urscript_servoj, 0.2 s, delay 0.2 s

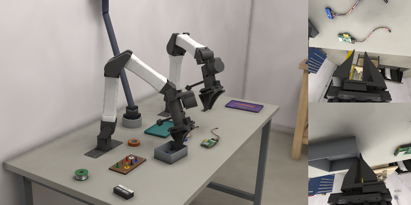R joints 30 5 120 35 105 36, 352 -151 33, 41 -6 -91, 15 99 1, 2. L joints 30 3 99 52 89 13, 360 112 136, 37 -24 -90, 32 94 -12, 28. Camera 1037 -1504 720, -49 81 -31, 85 52 2
servoj([0.5288, 0.0872, 2.0971, 0.6142, 1.8286, 0.6340]) # right
rq_move(247) # right
servoj([0.5200, 0.0554, 1.7328, 0.9044, 1.5484, 0.2284]) # left
rq_move(160) # left

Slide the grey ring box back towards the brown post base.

servoj([0.2796, 0.1062, 2.0765, 0.5709, 1.7369, 0.4077]) # right
rq_move(255) # right
